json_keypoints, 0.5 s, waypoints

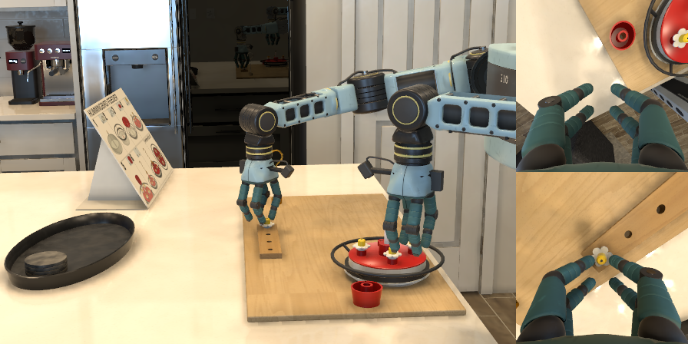R 606 -159 52, 0 0 -100, 63 77 0, 18, tips 19 -17 131, 19 17 132, -19 18 131, -19 -18 131. L 381 351 154, 0 0 -100, -55 -84 0, 23, tips 19 19 131, 19 -20 131, -19 -20 131, -19 19 131. Base. Camera 664 1528 567, -3 -97 -24, -100 4 -2
{"right": {"points": [606.4, -159.1, 171.8, 594.0, -174.2, 51.8, 618.3, -144.6, 51.7], "thumb": [18.6, -17.3, 131.3], "index": [18.6, 17.1, 131.6], "middle": [-18.6, 18.0, 131.0], "ring": [-18.6, -17.6, 131.4]}, "left": {"points": [380.7, 351.8, 274.3, 369.0, 333.3, 154.4, 392.3, 369.3, 154.3], "thumb": [18.6, 19.4, 131.4], "index": [18.6, -19.7, 131.1], "middle": [-18.6, -19.8, 131.5], "ring": [-18.6, 19.3, 131.0]}, "base": [0.0, 0.0, 0.000]}

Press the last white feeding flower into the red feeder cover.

{"right": {"points": [606.1, -159.4, 167.8, 596.7, -171.3, 47.8, 615.6, -148.2, 47.8], "thumb": [18.6, -14.5, 131.2], "index": [18.6, 13.2, 131.6], "middle": [-18.6, 9.0, 131.0], "ring": [-18.6, -6.8, 131.4]}, "left": {"points": [380.5, 351.5, 274.4, 368.9, 333.3, 154.5, 392.1, 369.0, 154.4], "thumb": [18.6, 20.2, 131.3], "index": [18.6, -20.0, 131.4], "middle": [-18.6, -19.7, 131.5], "ring": [-18.6, 19.4, 131.4]}, "base": [-0.1, 0.1, 0.000]}
